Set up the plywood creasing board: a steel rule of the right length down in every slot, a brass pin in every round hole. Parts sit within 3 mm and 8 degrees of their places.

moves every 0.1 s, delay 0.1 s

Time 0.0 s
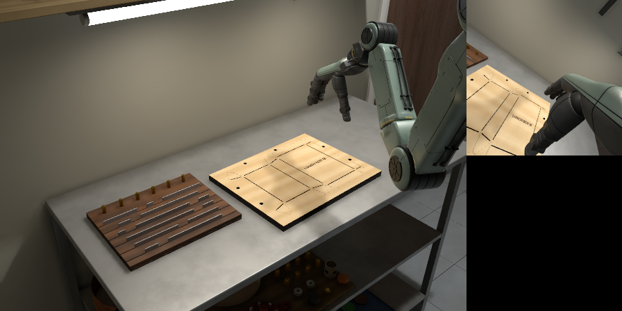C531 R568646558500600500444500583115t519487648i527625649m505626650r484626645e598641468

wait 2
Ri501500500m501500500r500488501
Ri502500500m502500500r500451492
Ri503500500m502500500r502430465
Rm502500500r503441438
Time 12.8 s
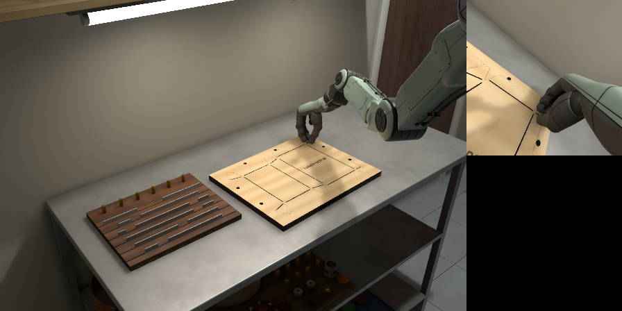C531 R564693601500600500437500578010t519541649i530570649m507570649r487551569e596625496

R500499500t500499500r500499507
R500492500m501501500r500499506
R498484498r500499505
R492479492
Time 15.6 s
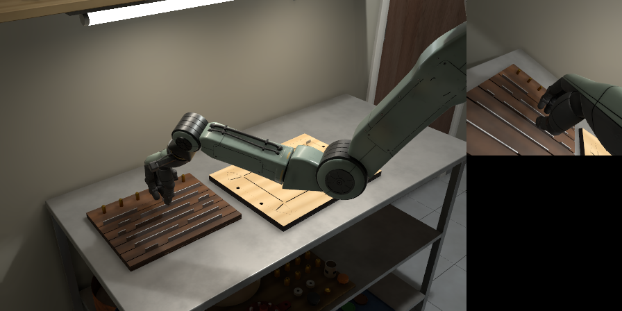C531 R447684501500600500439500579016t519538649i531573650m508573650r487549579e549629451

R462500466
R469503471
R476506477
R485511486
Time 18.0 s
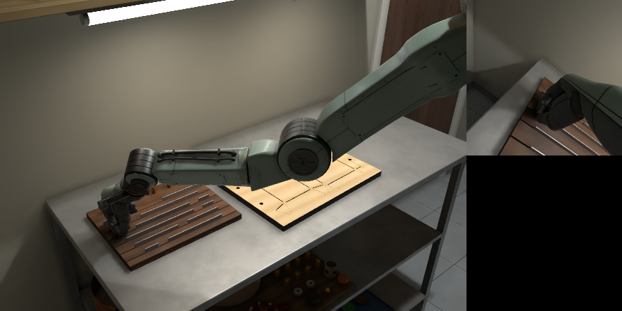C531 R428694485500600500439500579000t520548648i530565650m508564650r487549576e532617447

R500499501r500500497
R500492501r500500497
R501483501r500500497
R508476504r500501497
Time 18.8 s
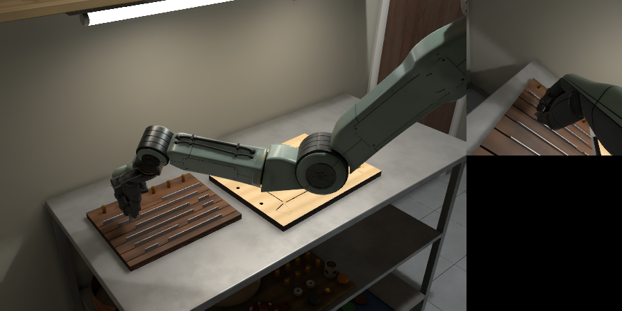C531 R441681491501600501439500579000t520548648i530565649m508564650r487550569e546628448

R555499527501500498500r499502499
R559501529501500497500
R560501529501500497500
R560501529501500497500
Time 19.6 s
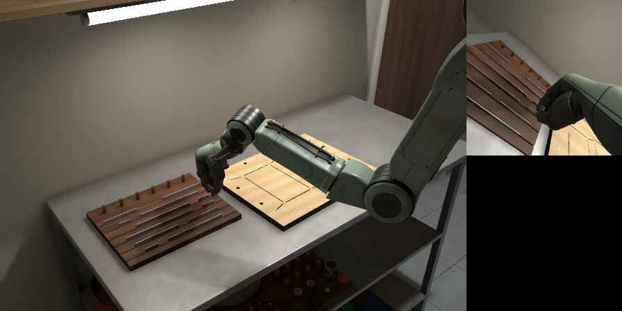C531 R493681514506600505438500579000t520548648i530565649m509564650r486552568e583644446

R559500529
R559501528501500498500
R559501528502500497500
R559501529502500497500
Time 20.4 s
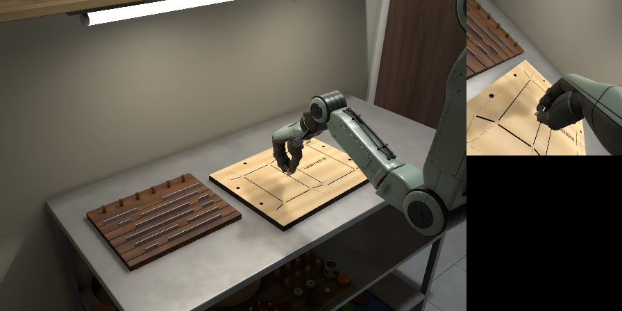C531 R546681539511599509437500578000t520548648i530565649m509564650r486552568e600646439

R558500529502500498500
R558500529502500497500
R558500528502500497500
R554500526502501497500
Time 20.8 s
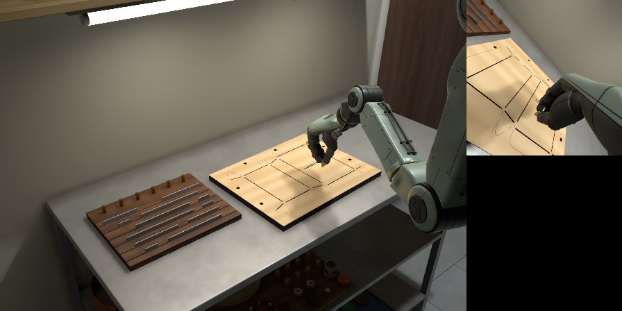C531 R572681551513598511437500577000t520548648i530565649m509564650r486552568e602646442

R549501524501501497500
R541504520
R533508517501500498500
R521513511
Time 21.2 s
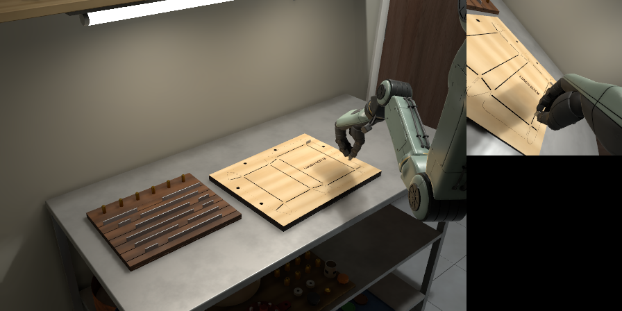C531 R591683559516598512437500578000t520548648i530565649m509564650r486552568e604646448

R510515505
R503510501
hold
R500500500
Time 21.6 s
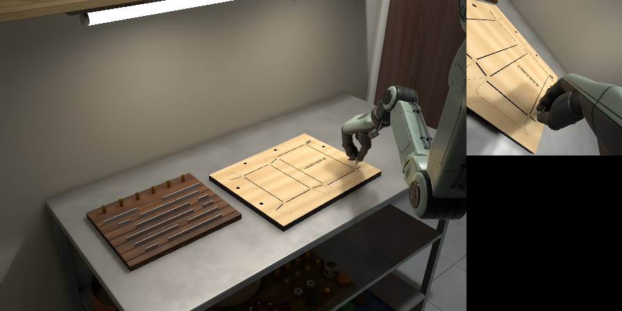C531 R594687561516598512437501578000t520548648i530565649m509564650r486552568e604646449

hold
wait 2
R499502500498500498500
R499503501495500496500
R499503502493501494500
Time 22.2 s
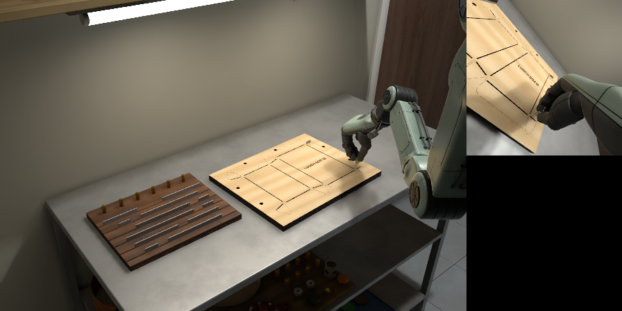C531 R594688561518598510437504578000t520548648i530565649m509564650r486552568e604645451

R499504503493501493500
R499504502493501494500
R499503501493501495500
R499502501494501496500
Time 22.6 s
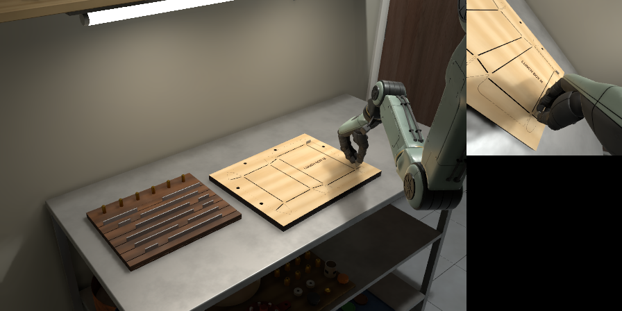C531 R594689561527596499439518578000t520548648i530565649m509564650r486552568e603644458

R500502501496500497500
R500502500498500498500
R500502500
R499501501
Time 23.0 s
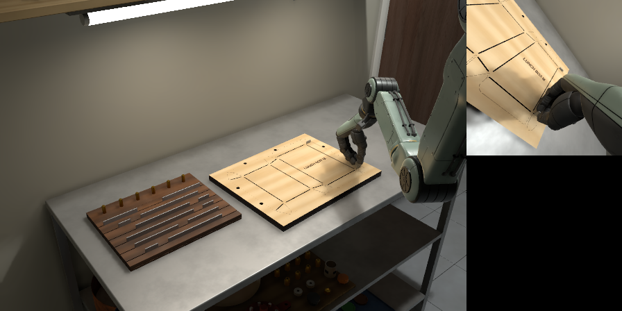C531 R594690561531595494441524577000t520548648i530565649m509564650r486552568e602643460

R499501501
R499501501501500501500
R499501500503499502500
R501501497505498505500
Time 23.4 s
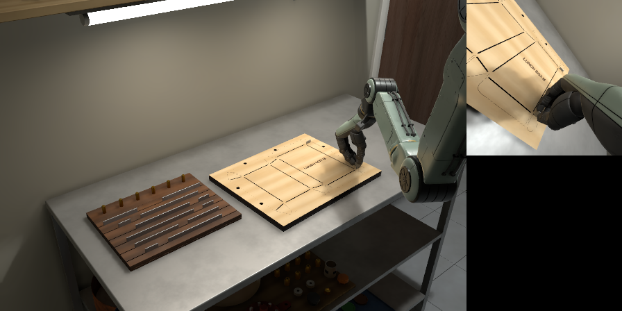C531 R594691562530595495440523577000t519548648i530565649m509564650r486552568e602643459

R503501494506498509500
R505501495505499512500
R506502498502499514500
R506504500499499514500
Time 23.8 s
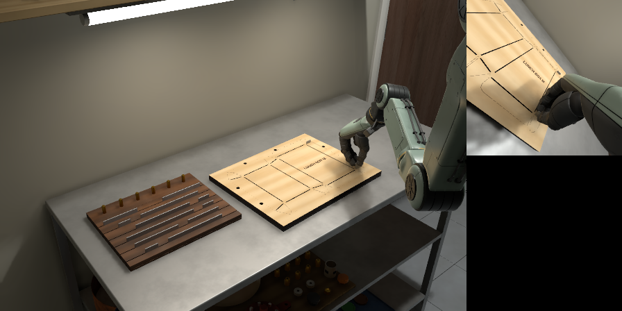C531 R595691560516599503436508577000t519548648i530565649m509564650r486552568e605645454

R505504501498499512500
R503502501498500507500
hold
hold
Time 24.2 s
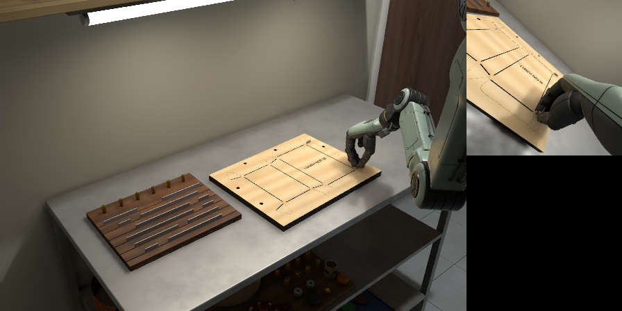C531 R596693561502600501435500576000t519548648i530565649m509564650r486552568e606644455

R500501500499500501500t500506498i500497499m499495498
R501503501t500502499i500499499m500498499
R501503501499500501500t500499500i500501500m500501500
hold
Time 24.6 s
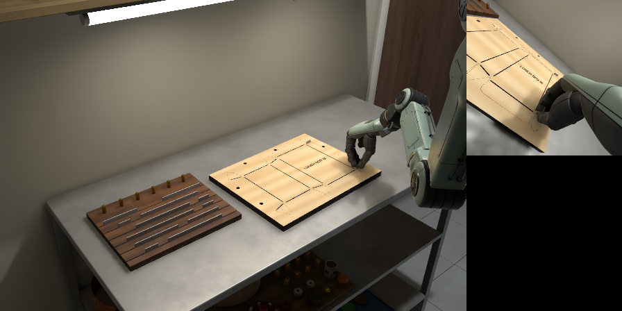C531 R596693561500600500435500576000t519547648i531565649m508564650r486552568e607644456

Ri500501500m500501500
Rt500499500i500501500m500501500
Rt500496500i500503500m500503500
Rt500491500i500507500m500509499r500498503
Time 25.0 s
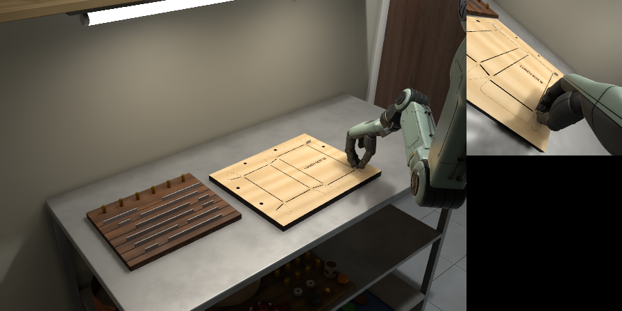C531 R596693561500600500435500576002t519546648i531568649m509566650r486552568e607644456

Rt500490500m500507499r501497507
Rt500491500m500505500r501497508
R500499500i500501501m500501501r500499507
R500492500t500496501r500499505
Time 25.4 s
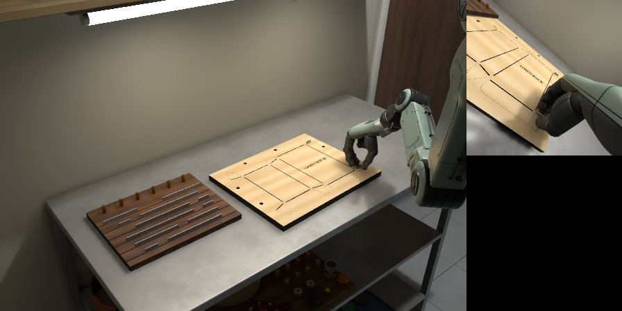C531 R596693561500600500435500576019t519536648i531574650m509574650r487549576e607644456

R498484499t500501500
R489479496t500503501r500500502
R478479492t500504500
R464486487500500500500
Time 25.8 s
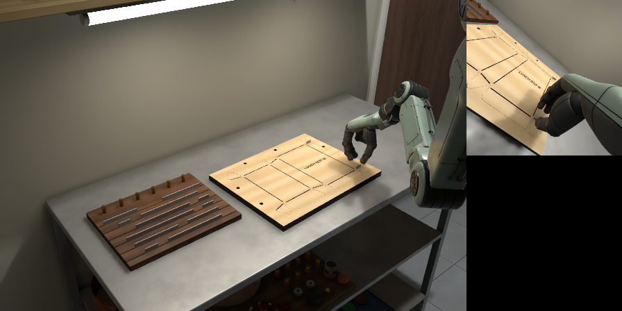C531 R591685559500600500435500576017t519537649i531574650m509574650r486548580e606644455

R454494484
R446498481500501500500
R441500479
R440500479
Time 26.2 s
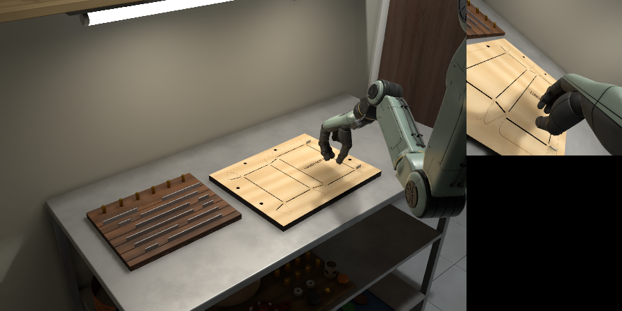C531 R568683551501600500436501577016t519538649i531574650m509574650r486549580e601646448

R440500479500501501500
R440500479
R440500479
R439500478500500501500
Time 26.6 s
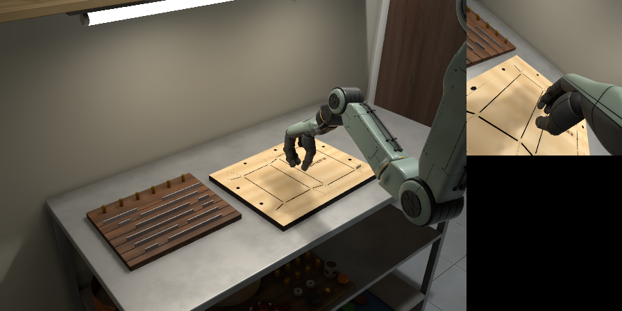C531 R541684543501600500437501578016t519538649i531574650m509574650r486549580e598646446

R439500479
R440500479500501501500
R440500479
R440500479
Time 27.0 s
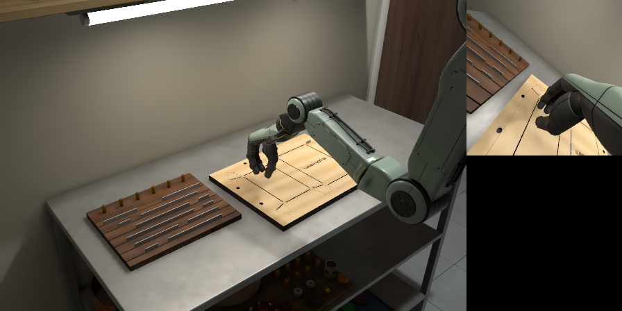C531 R514684534501600500438501578016t519538649i531574650m509574650r486549580e590645449

R441500479500501501500
R445499481
R451500483
R459503486
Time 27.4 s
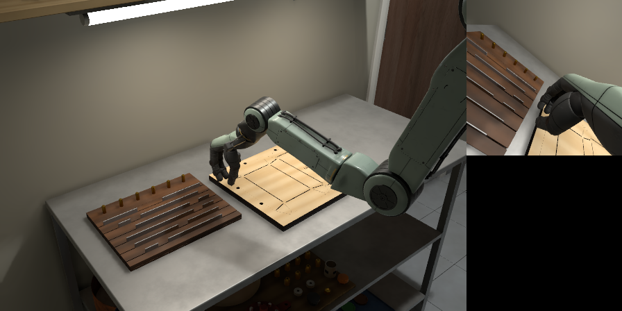C531 R489684526501600500439501579016t519538649i531574650m509574650r486549580e578642453

R468506489500500501500
R481510493
R491513496
R497509499
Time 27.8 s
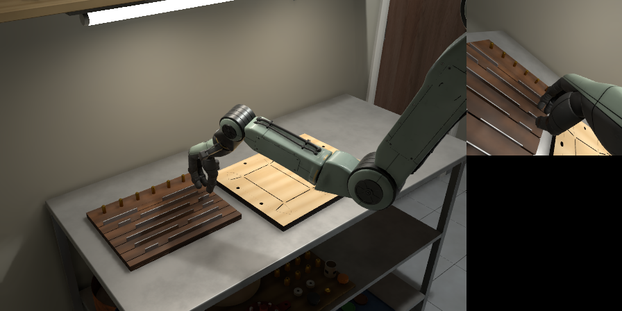C531 R479688522501600500439500579016t519538649i531574650m509574650r486549580e572640454

hold
hold
hold
hold
R500505500t500503500i500496500m500496500
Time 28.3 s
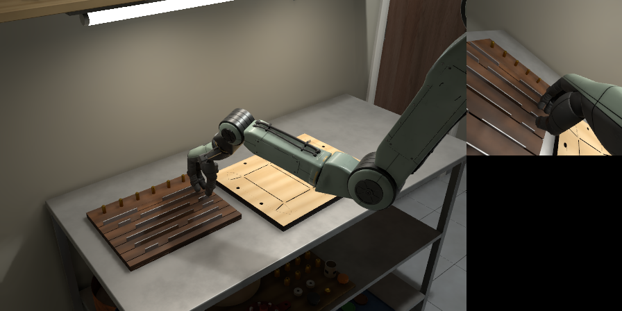C531 R479689522500600500439500579016t519538649i531574650m509574650r486549580e572640454

R500511500t500505500i500494500m500495500
R501512500i500494500m500494500
R501511500t500505500i500494500m500494500
R500506500t500504500i500494500m500494500
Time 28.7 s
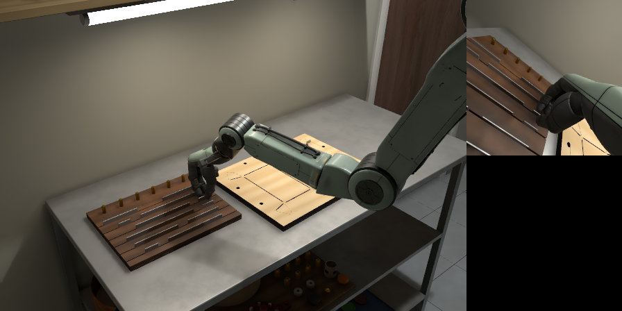C531 R479693522500600500439500579006t520543649i531568650m509568650r486549580e573640454

Rt500504500i500495500m500495500
Rt500505500
Rt500503499i499497499m499498499
R500502500t501507497i499496498m499497498r500500498
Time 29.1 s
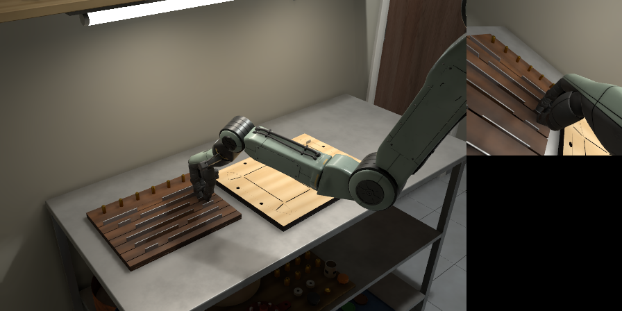C531 R479694522500600500439500579000t519545650i531564651m509564651r486549580e573640454

Rt501511496i498494497m499495497r500500496
hold
Ri499494498r500500496
R500500500r500500497
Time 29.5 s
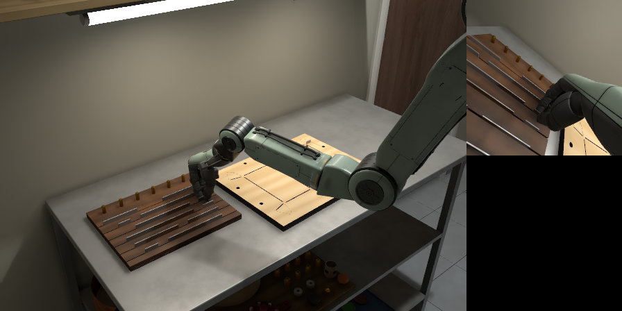C531 R479694522500600500439500579000t519546649i530563650m508563650r486549576e573640454

R500493500r500500497
R501484501r500501497
R505476506501502499500
R510474513502503498500r500501497
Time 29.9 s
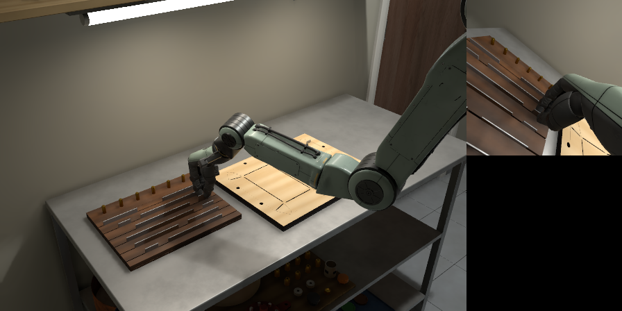C531 R479689523500600500439500579000t519546649i531563650m508563650r486549572e573640454

R518479524503505496500
R526487535504507493500r500501497
R528494539504508492500
R528499538504508492500
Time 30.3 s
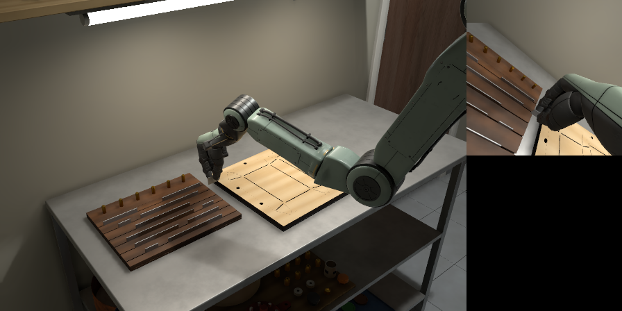C531 R489681535508600505447500584000t519546649i531563650m508563650r486550569e572639458

R525504533504507493500
R519508526504506495500
R512512516503504496500
R506513507
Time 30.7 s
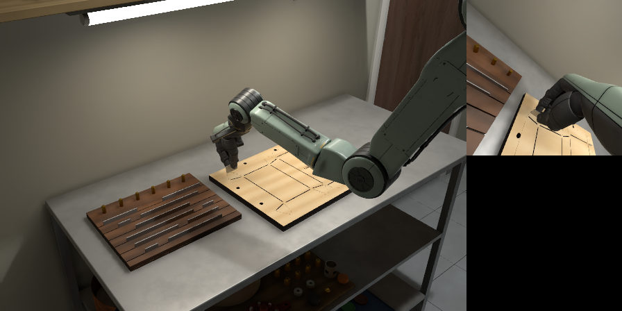C531 R500684548517598508455500589000t519546649i531563650m508563650r486551568e571637462

R502509502
hold
hold
hold
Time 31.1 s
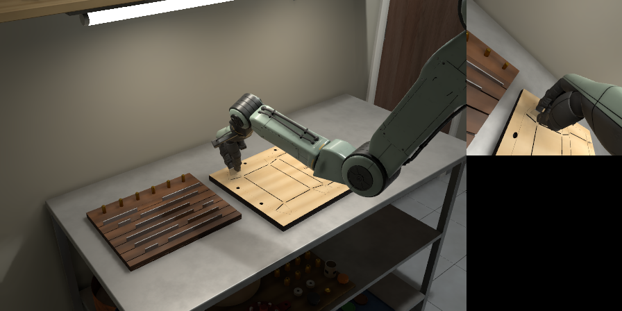C531 R501687549519598509456500590000t519546649i531563650m508563650r486551568e571637462

hold
R499502501497501498500
R500505501493503497500
R500506501492503496500
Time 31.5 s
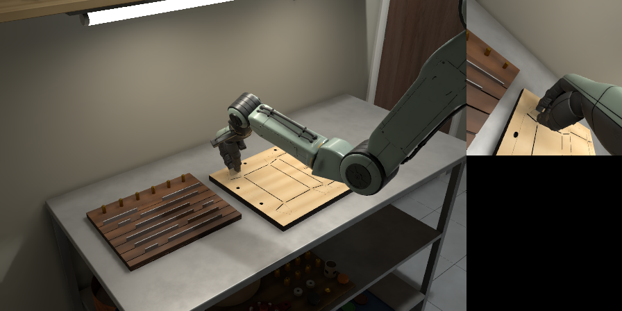C531 R501688549521598504458506590000t519546649i531563650m508563650r486551568e569636464

R500506501493502496500
R500504500495502498500
R500503500
R500502501500500500500
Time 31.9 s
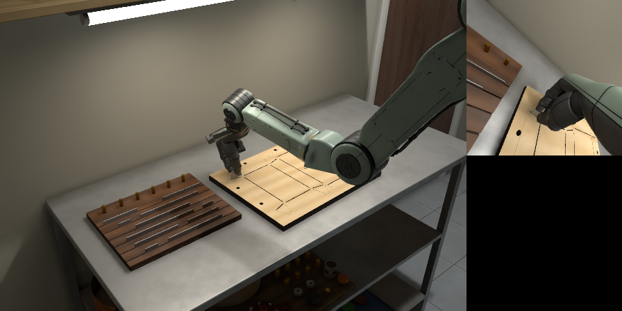C531 R501690549524597496461514591000t519546649i531562650m508563650r486551568e566633468

R499501502
R499501502
R499501502
R499501502
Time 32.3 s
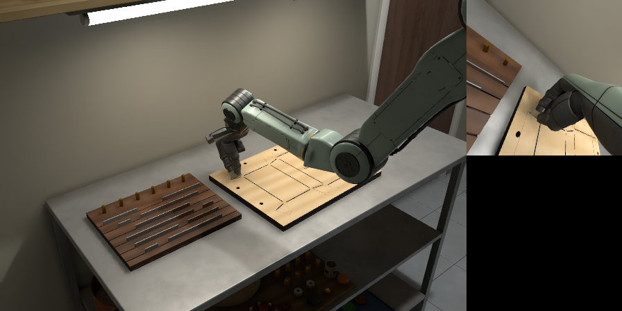C531 R500690550525597496460514591000t519546649i531562650m508564650r486551568e566633468

R498501501
R499502497504499502500
R501502494507498504500
R504502494505498509500
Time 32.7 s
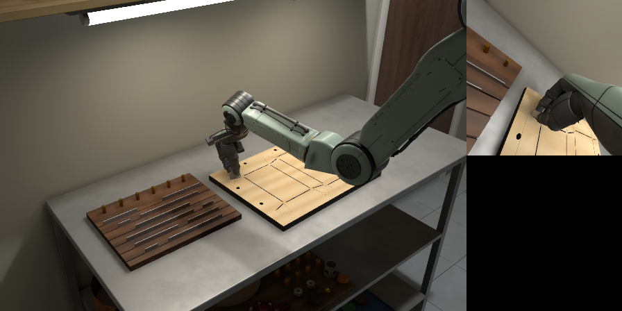C531 R500691549522598501459508591000t519546649i531562650m508564650r486551568e568635465

R506503496503499514500
R506504499499500514500
R505504501496500511500
R502502502497500506500
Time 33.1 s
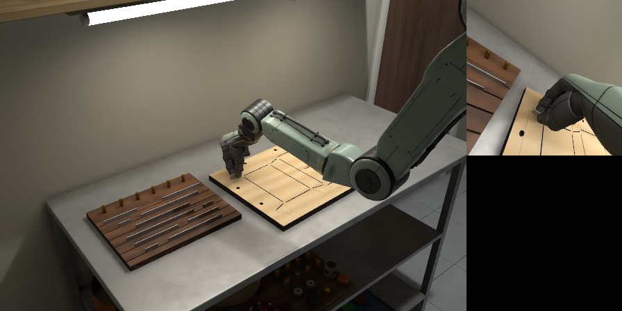C531 R502692549503600501457500590000t519546649i531562650m508563650r486551568e577639461

hold
hold
hold
R501502500500500501500t501505499i499497499m500498499
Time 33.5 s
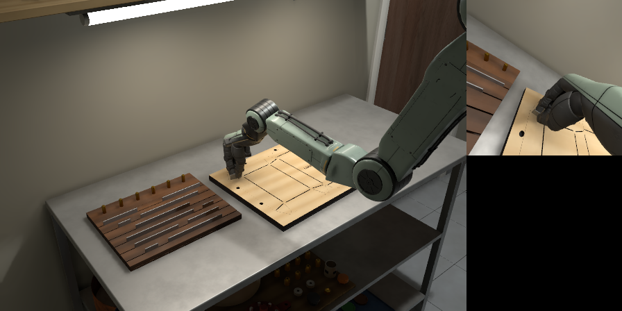C531 R502692549502600501457500591000t519546649i531562650m508563650r486551568e577639461

R501504500499500502500t499500500i500499500m500499500
R501504500t500499500i500501500m500501500
hold
Rt500499500i500502500m500501500
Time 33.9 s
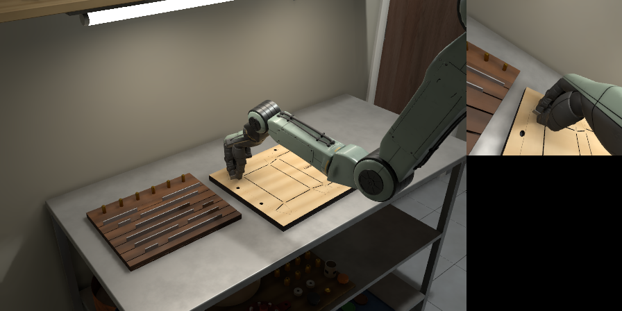C531 R502693549500600500457500590000t519545649i531564650m508564650r486551568e578640461

Rm500502500
Rt500495500i500506500m500505500r500500501
Rt500490500i501515501m500508500r500498505
Rt500489500i500514500m500507500r500497507
